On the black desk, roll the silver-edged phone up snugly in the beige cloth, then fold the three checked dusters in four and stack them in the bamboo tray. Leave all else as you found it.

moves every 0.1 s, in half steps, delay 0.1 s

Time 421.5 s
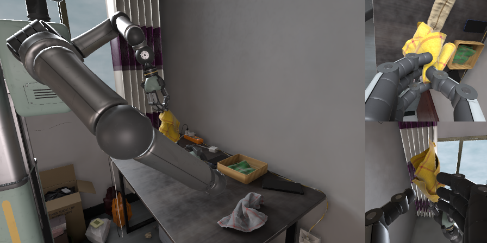C513 R496576442460484590409499460030t500475645i523523646m500523647r477523646e470529341 L476535471525597508571476566000t500507645i523499645m500491649r477503645e421433522

R476530501515498506500 L496478500
R480526502511498505500 L498480500
R482522502509498505500 L498484502
R486516502508498503500 L498488502
R490512503506498503500 L498490502
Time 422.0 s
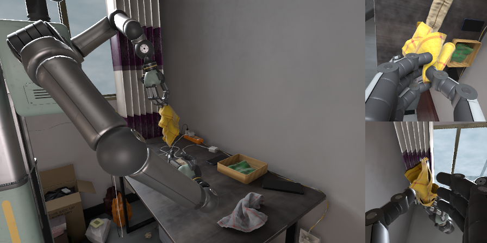C513 R491584442459471587409500458030t500475645i523523646m500523647r477523646e466539348 L476530471525597508572476566000t500507645i523499645m500491649r477503645e420431522

R494504501
hold
hold
hold
hold
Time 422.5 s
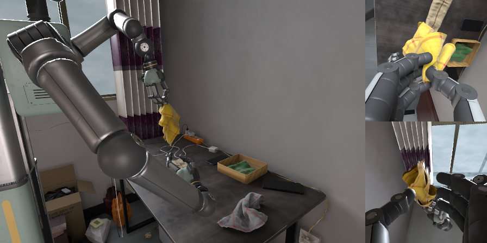C513 R490585442459469586410500457030t500475645i523523646m500523647r477523646e466540349 L476529471525597508571476566000t500507645i523499645m500491649r477503645e419431522

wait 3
L496498500
hold
R498496504r500501500
R499496508t500503499i500499500m500498500r500499500
R501496512500496500500t500501500m500499500r500500501
R502496518500494500500t500501500r500500501
R502496522502494500500t500504499i500498499m500498499r500498499
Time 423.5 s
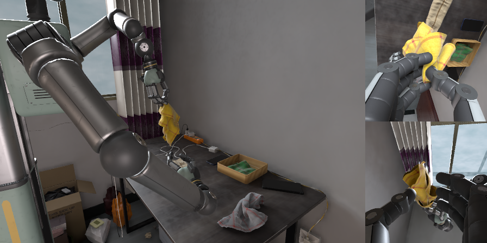C513 R491584444457469585411500455028t500476644i523522646m500522647r477523647e467540352 L476529471525597508571476566000t500507645i523499645m500491649r477503645e420431522

R501496528502492500500t500500501i500499500m500500501r500499499
R500492532500490500500m500500501r500499500
R500490538502488500500t500499501m500501501
R497490542502486500500
R493490543502484500500m500500499
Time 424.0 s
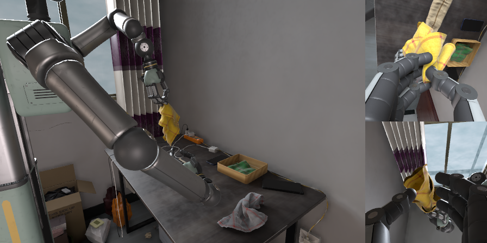C513 R491583453449467580416500446028t500476645i523522646m500522647r477522647e471541363 L476529471525597508571476566000t500507645i523499645m500491649r477503645e420431522

R489488541502486500500
R484486538500490500500
R478486536500494500500
R478484534
R476486532
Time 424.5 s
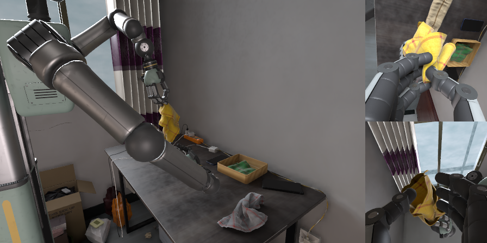C513 R487580464443466575421500439028t500477645i523522646m500522646r477522647e474540371 L476529471525597508571476566000t500507645i523499645m500491649r477503645e420431522

R477486528
R479488522
R482488516
R485490512
R489492509
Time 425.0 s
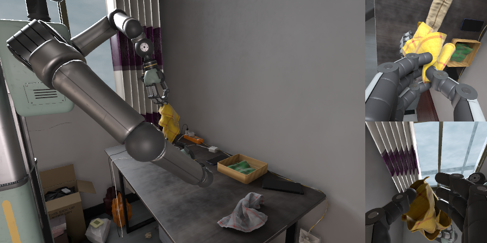C513 R482577469443466575421500439028t500477645i523522646m500522646r477522647e474540369 L476529471525597508571476566000t500507645i523499645m500491649r477503645e420431522

R491496505
hold
hold
hold
hold
R500498496
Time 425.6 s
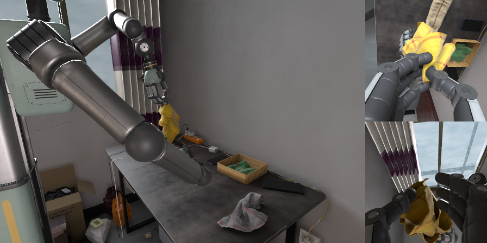C513 R482577470443466575420500439028t500477645i523522646m500522646r477522647e474540369 L476529471525597508571476566000t500507645i523499645m500491649r477503645e420431522

R501500492t500502500m500499501r500498500
R501502488t500506500i500496501m500496501r500495500
R501502488m500495500r500495500
R501500490t500506500i500495500m500494500r500495500
R499498494t500506500i500494500m500494500r500495500
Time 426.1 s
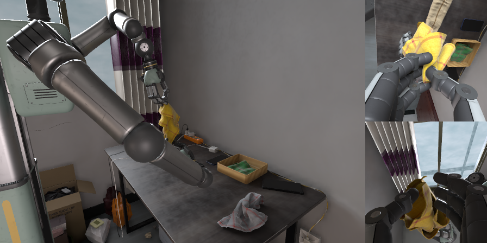C513 R483578467443466575420500439018t500482645i523518647m500518647r477517647e474540368 L476529471525597508571476566000t500507645i523499645m500491649r477503645e420431522

R498498498t500506500i500494500m500494500r500495500
R498498500t500506500i500495500m500494500r500495500
Rt500506500i500494500m500494500r500494500
Rt500506500i500494500m500494500r500494500
Rt500506500i500494500m500494500r500494500
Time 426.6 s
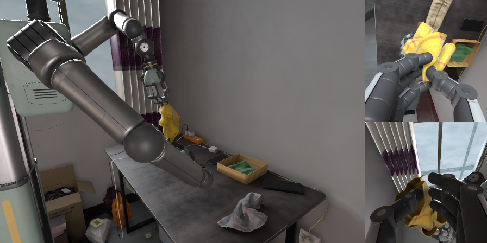C513 R483578466443466575420500439002t500490645i523510647m500509647r477510647e474540368 L476529471525597508571476566000t500507645i523499645m500491649r477503645e420431522

Rt500506500i500494500m500494500r500494500
Rt500506500i500494500m500493499r500494500
Rt500507499i500494500m500491499r500494500
Rt500506498i500498499m500494498r500498499
Rt500510495i500496498m500491496r500497498
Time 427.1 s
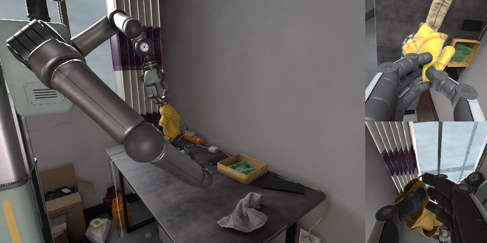C513 R483578466443466575420500439000t500491647i523502647m500508649r477502647e474540368 L476529471525597508571476566000t500507645i523499645m500491649r477503645e420431522

Rt500512494i500496498m500489495r500496498
Rt500512495m500489496
hold
hold
hold
hold
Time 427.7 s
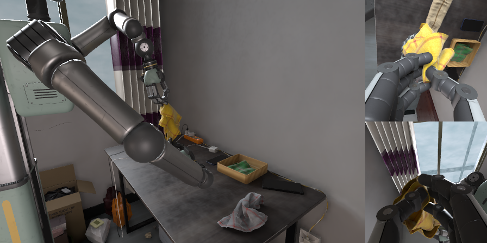C513 R483578466443466575420500439000t500493646i523499645m500510649r477498645e474540368 L476529471525597508571476566000t500507645i523499645m500491649r477503645e420431522

hold
hold
hold
R496496498496500498500 L496500504
R499492494493502495500 L495500506500502500500e496496502
R501488492489502493500 L493498507498502498500
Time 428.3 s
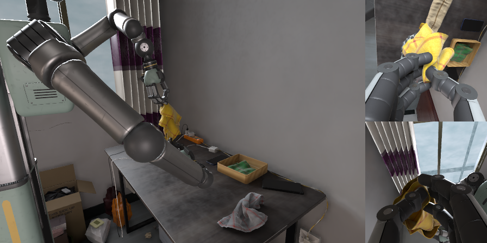C513 R483577466443468575420500439000t500493646i523498645m500510649r477498645e475538365 L476529471525597508572476566000t500507645i523499645m500491649r477503645e419431522

R499484488487502490500 L491498509498502498500
R502478486481502486500 L488502513496504498500
R502476486478504485500 L488504515496504498500
R502472484476504483500 L488504519496504498500
R500468484474504481500 L486504519496504498500
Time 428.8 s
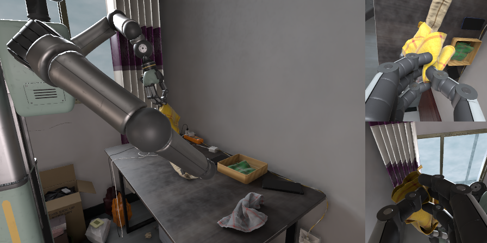C513 R484573463443487581418499442000t500494646i523498645m500510649r477498645e481523353 L474530474527596505573477564000t500507645i523499645m500491649r477503645e416431528

R500466486474504481500 L486506519494504497500
R499466488472504481500 L486508519494504497500
R497466490472504481500 L488508521496504496500
R495464493474504481500 L488506521496504496500
R494462495474502481500 L485508522494504495500
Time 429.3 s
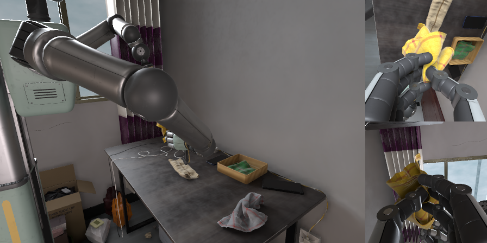C513 R484565459447518583416500446000t500494646i523498645m500510650r477498645e484503342 L471532479530596500575477562000t500507645i523499645m500491649r477503645e411434537

R492462497476502479500 L485510522493504495500
R492460499479502475500 L485512522493504495500
R490458499479500473500 L483512524491504495500
R490458499479500475500 L483514524491506495500
R490456501479502475500 L483516524491506495500
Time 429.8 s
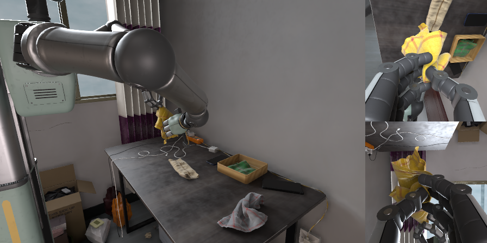C513 R483555458456545577415507447000t500494646i523498645m500510650r477498645e484490336 L468535485534594492576478561000t500507645i523499645m500491649r477503645e404440549

R492456501481502476500 L485516524493504495500e470522535
R492460501482500478500 L485514522493502495500
R492466499484500482500e509466509 L488512519494502495500
R492470499488500485500e507468509 L490512515494502495500
R494476499491500489500 L493508511496502498500
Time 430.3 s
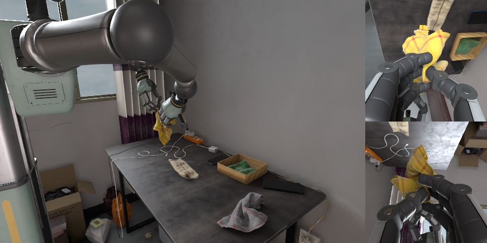C513 R482545458469566568417516446000t500494646i523498645m500510650r477498645e484481336 L464540491538591484577479560000t500507645i523499645m500491649r477503645e396446557

R496484502493500491500 L493506509498502500500
R496492502
hold
L498498498500500498500
hold
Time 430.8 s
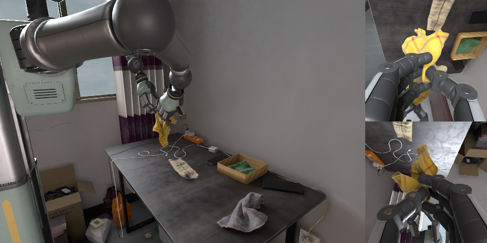C513 R481543458471570566418518446000t500494646i523498645m500510650r477498645e485479337 L464541492538591482578479559000t500507645i523499645m500491649r477503645e394447559

L496498500
hold
hold
hold
Lt500492496i500499500r500499500
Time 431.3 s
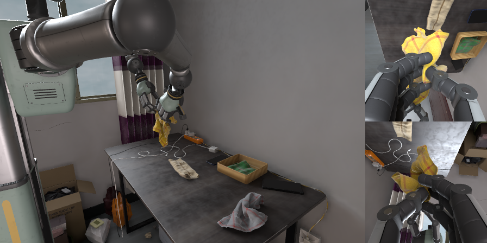C513 R481543458471569566418517446000t500494646i523498645m500510650r477498645e485479337 L464541492538591483578479559000t500507645i523499645m500491649r477503645e394447559

Lt500499498i500493501m500503497r500492501
Lt500512499i500482502m500491498r500480502
Lt500520500i500482502m500485498r500474502
Lt500521500i500481501m500483499r500479501
Lt500514500m500489500r500487500
Lt500506500r500494500
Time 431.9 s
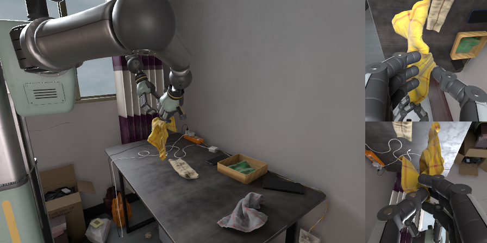C513 R481543458471569566418517446000t500494646i523498645m500510650r477498645e485479337 L464541492538591483578479559029t500524645i523479646m500477646r477478647e394447559

hold
hold
L496496502
L496494502
hold
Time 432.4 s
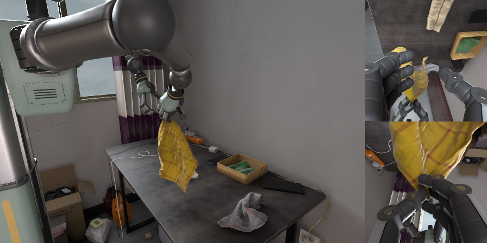C513 R481543458471569566418517446000t500494646i523498645m500510650r477498645e485479337 L464541492538591483578479559035t500527645i523474646m500474646r477475647e394447559

hold
hold
hold
hold
hold
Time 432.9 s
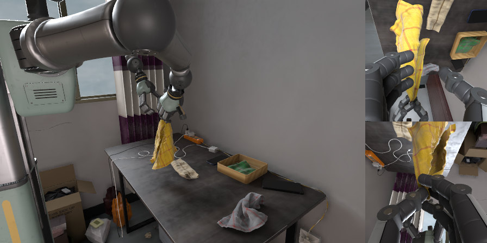C513 R481543458471569566418517446000t500494646i523498645m500510650r477498645e485479337 L464540492538591483578479559035t500527645i523474646m500474646r477475647e394447559

R496494500498500498500 L496502504498500500500
R496488502494502497500 L495504506494502497500
R494484503493502495500 L493506509493502495500
R491482505493500493500 L488510517491502495500
R491480507493502493500 L485514522487504492500
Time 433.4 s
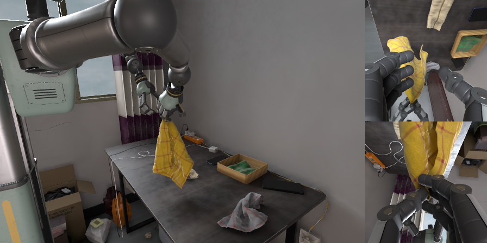C513 R481541458474573563418518446000t500494646i523498645m500510650r477498645e486476339 L463542493540589478578480559035t500527645i523474646m500474646r477475647e389451563

R491480509491502493500 L485516528485506490500
R491476509489502491500 L482520534481506490500
R491476509489502489500 L477522540479508490500
R491478511487504487500 L475528543477508487500
R489480511487504488500 L477534544475508487500e411558520
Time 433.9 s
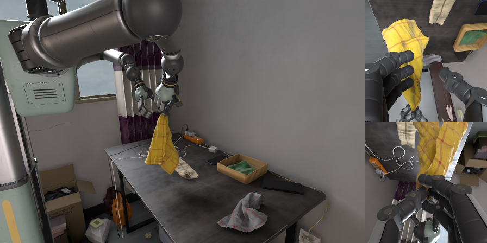C513 R480535460482580557418520446000t500494646i523498645m500510650r477498645e489470346 L458547502546580461580482558035t500527645i523474646m500474646r477474647e366467574

R489482511489504491500 L479540542473510491500e428558512
R491484509493502491500 L482544538471510493500e445560506
R493486509493502493500 L482548536471510493500
R491486509493502493500 L482550532473510493500
R491486507495502493500 L484550530473508493500
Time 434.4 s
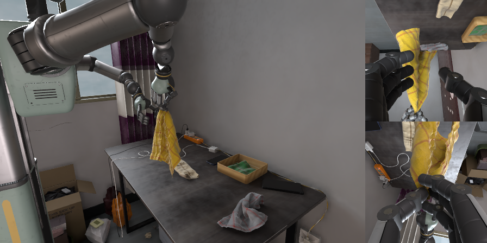C513 R477531463490586550418522447000t500494646i523498645m500510650r477498645e491464354 L453559512547563438584490554035t500527645i523474646m500474646r477474647e352481575

R491488507495502493500 L485554528473508493500
R491492507494502495500 L485552522475508493500e518542500
R493494507494502495500 L490548517478508496500e519540496
R496496504494500495500 L492540515482506496500e523534497
R496496504 L493536511484504496500
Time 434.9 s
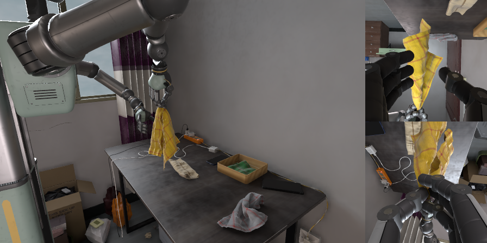C513 R476528466496589545419524447000t500494646i523498645m500510650r477498645e492459361 L450572519545544422587498549035t500527645i523474646m500474646r477474647e355491575

R494498501498500498500 L493530505488504497500
R496496500498502498500 L496522504490504497500
R496498500498502498500 L496516504492502499500
L498512502
L498506498498500500500
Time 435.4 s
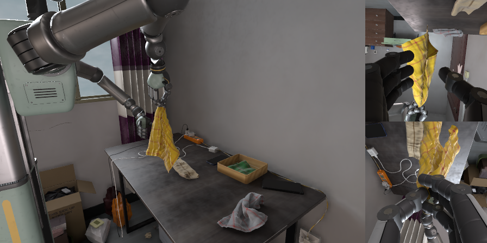C513 R475529467498590544419524447000t500494646i523498645m500510650r477498645e492457364 L448580521543535417589501546035t500527645i523474646m500474646r477474647e359496574

hold
hold
hold
hold
hold
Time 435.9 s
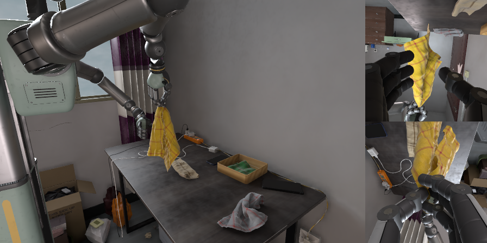C513 R475528467498590544419524447000t500494646i523498645m500510650r477498645e492458364 L449580521543534416589501546035t500527645i523474646m500474646r477474647e359497574

L500498498
R498498496 L502498496
hold
hold
hold
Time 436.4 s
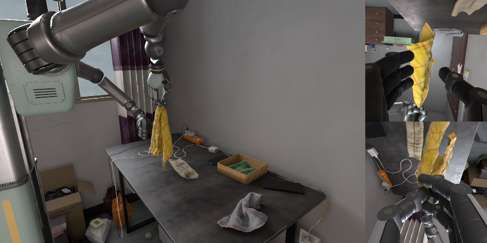C513 R475528467498590544419524447000t500494646i523498645m500510650r477498645e492458364 L449580521543534416589501546035t500527645i523474646m500474646r477474647e360497574

hold
hold
hold
hold
hold
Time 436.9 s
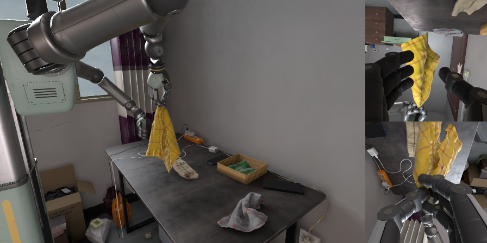C513 R475528467498590544419524447000t500494646i523498645m500510650r477498645e492458364 L449580521543534416589501546035t500527645i523474646m500474646r477474647e360497574

hold
hold
hold
hold
hold
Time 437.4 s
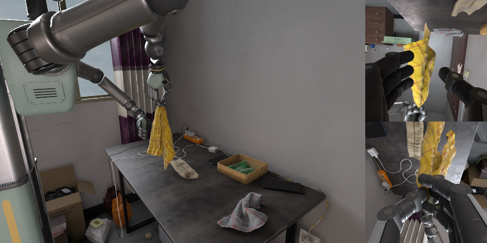C513 R475528467498590544419524447000t500494646i523498645m500510650r477498645e492458364 L449580521543534416589501546035t500527645i523474646m500474646r477474647e360497574

hold
hold
hold
hold
hold
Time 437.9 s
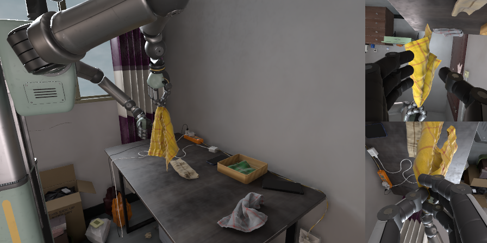C513 R475528467498590544419524447000t500494646i523498645m500510650r477498645e492458364 L449580521543534416589501546035t500527645i523474646m500474646r477474647e360497574

hold
hold
hold
hold
hold
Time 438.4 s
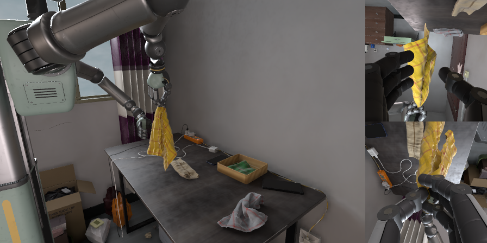C513 R475528467498590544419524447000t500494646i523498645m500510650r477498645e492458364 L449580521543534416589501546035t500527645i523474646m500474646r477474647e360497574

hold
hold
hold
hold
hold
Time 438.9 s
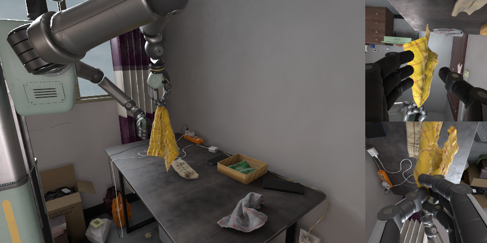C513 R475528467498590544419524447000t500494646i523498645m500510650r477498645e492458364 L449580521543534416589501546035t500527645i523474646m500474646r477474647e360497574

hold
hold
hold
hold
hold
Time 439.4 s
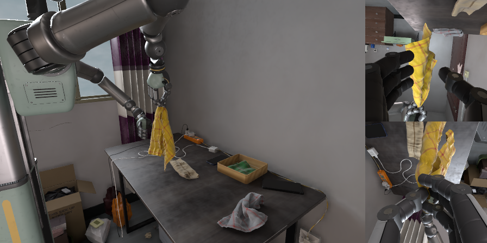C513 R475528467498590544419524447000t500494646i523498645m500510650r477498645e492458364 L449580521543534416589501546035t500527645i523474646m500474646r477474647e360497574

hold
hold
hold
hold
hold
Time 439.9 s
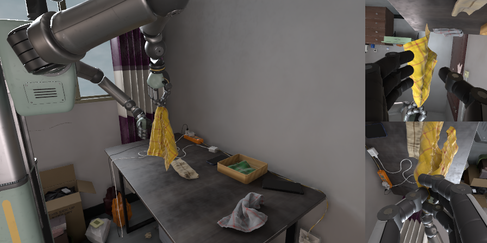C513 R475528467498590544419524447000t500494646i523498645m500510650r477498645e492458364 L449580521543534416589501546035t500527645i523474646m500474646r477474647e360497574

hold
hold
hold
hold
hold
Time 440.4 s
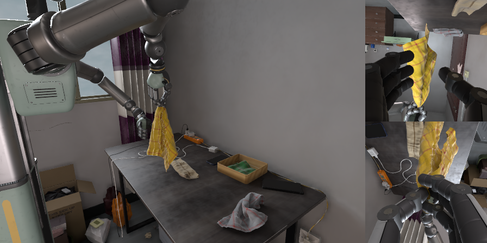C513 R475528467498590544419524447000t500494646i523498645m500510650r477498645e492458364 L449580521543534416589501546035t500527645i523474646m500474646r477474647e360497574

hold
hold
hold
hold
hold
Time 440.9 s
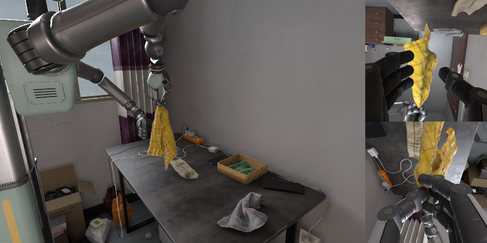C513 R475528467498590544419524447000t500494646i523498645m500510650r477498645e492458364 L449580521543534416589501546035t500527645i523474646m500474646r477474647e360497574

hold
hold
hold
hold
hold
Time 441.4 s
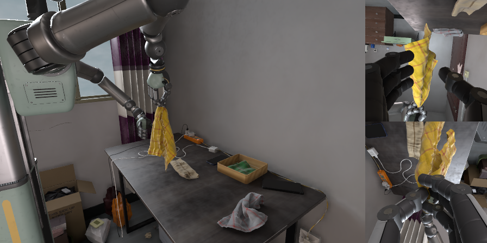C513 R475528467498590544419524447000t500494646i523498645m500510650r477498645e492458364 L449580521543534416589501546035t500527645i523474646m500474646r477474647e360497574

hold
hold
hold
hold
hold
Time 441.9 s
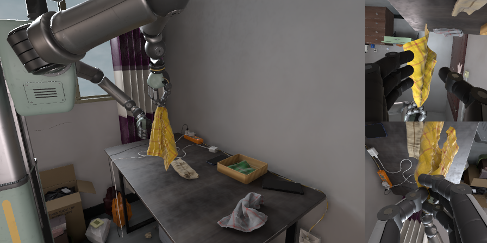C513 R475528467498590544419524447000t500494646i523498645m500510650r477498645e492458364 L449580521543534416589501546035t500527645i523474646m500474646r477474647e360497574

hold
hold
hold
hold
hold
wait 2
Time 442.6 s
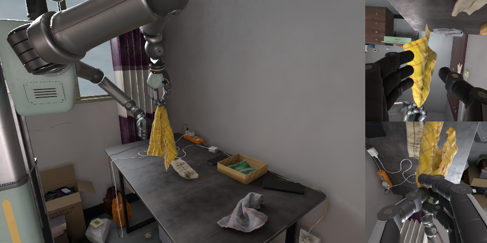C513 R475528467498590544419524447000t500494646i523498645m500510650r477498645e492458364 L449580521543534416589501546035t500527645i523474646m500474646r477474647e360497574

hold
hold
hold
hold
hold
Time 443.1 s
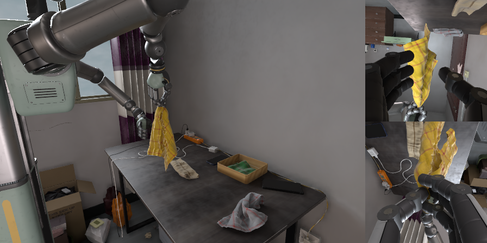C513 R475528467498590544419524447000t500494646i523498645m500510650r477498645e492458364 L449580521543534416589501546035t500527645i523474646m500474646r477474647e360497574

hold
hold
R500500498500498500500 L501496494t500499500i500501500m500501500r500502500
R500500498498494500500 L503496492498500498500i500500501m500501500r500501500
R498498498498492500500 L505494489t500496500i500502500m500502500r500502500
R498498498498490502500 L506496485498502498500t500499500i500501500m500501500
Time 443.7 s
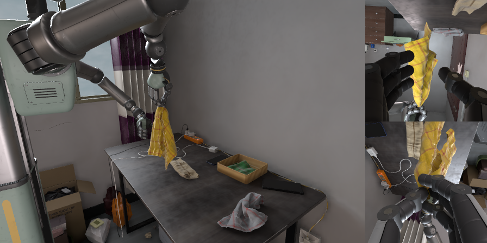C513 R475529467497590542421523444000t500494646i523498645m500510650r477498645e493457364 L450580520543533416589500546033t500526645i523475647m500475646r477476647e360497574

R500498498498486502500 L508492479496502498500r500501500
R500498498498484502500 L511492477494500497500t500497500i500503500m500502500r500502500
R500498498496480502500 L513492473494500497500t500499500i500502500m500501500r500501500
R500498498496478502500 L513490471494502497500t500499500i500501500
R500498500496476502500 L516488470492502497500t500496499i500502499m500502499r500503499
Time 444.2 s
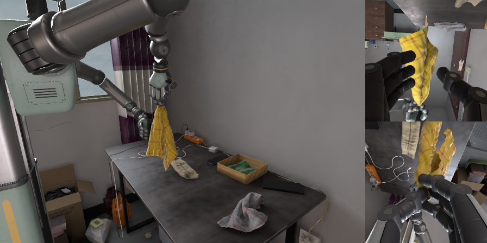C513 R475528467489592539430520432000t500494646i523498645m500510650r477498645e493457366 L453578514543528414589500545029t500524645i523477647m500477646r477477646e363500573

R500498498494476503500 L518490468493502495500t500499500i500501500m500500501r500501500
R502498498494476503500 L518490466493502495500t500497500i500502500m500502500r500502500
R502498500496476502500e500488522 L516488468493500495500t500501501i500500501m500501501r500499501
R500498500496476502500 L516488468494500497500m500501500
R498498498496476502500 L516490470494502497500r500499500
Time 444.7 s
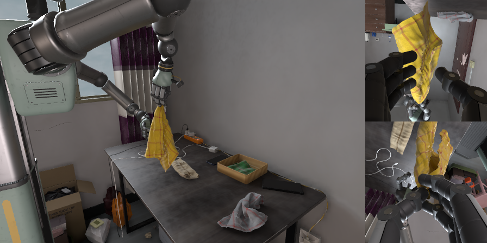C513 R476528467479593531446515417000t500494646i523498645m500510650r477498645e493455371 L458575506543521412590500544026t500522645i523478647m500478647r477478647e367504572

R498498498496480502500 L513490471494502495500t500501500
R500500498496484502500 L511492475494500495500
R500500498496486502500 L510494481496500498500e519510494
R500498498498488502500 L508494483496500500500i500500499e517506496
R498498500500490500500 L506494487
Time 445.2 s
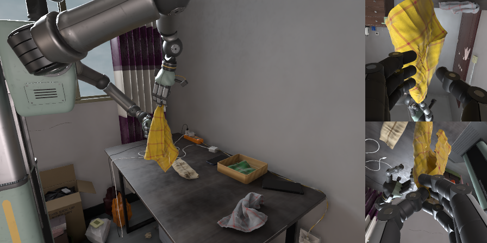C513 R476528467473593523461511409000t500495646i523498645m500510650r477498645e493453376 L462574500542515411590500543027t500524645i523478647m500478647r477478646e371507570

R498498498500492500500 L503496490498500498500
hold
hold
L498498498
hold
